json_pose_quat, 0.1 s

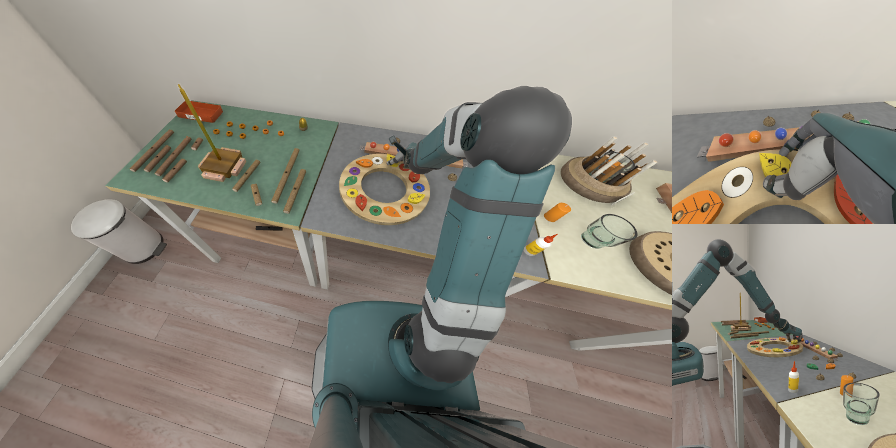R 670 14 37, 39 46 -80, 75 -66 -1, 21, tips 16 21 125, 15 70 126, 6 44 66. Base. Camera 9 178 628, 53 4 -85, 7 -100 0
{"arm": {"position": [0.670, 0.014, 0.037], "rotation": [0.137, -0.864, -0.391, -0.286], "gripper": 0.021, "thumb": [0.016, 0.021, 0.125], "index": [0.015, 0.070, 0.126], "middle": [0.006, 0.044, 0.066]}, "base": [0.000, 0.000, 0.000]}

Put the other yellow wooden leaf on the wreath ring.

{"arm": {"position": [0.670, 0.014, 0.035], "gripper": 0.022, "thumb": [0.016, 0.019, 0.125], "index": [0.015, 0.072, 0.126]}}
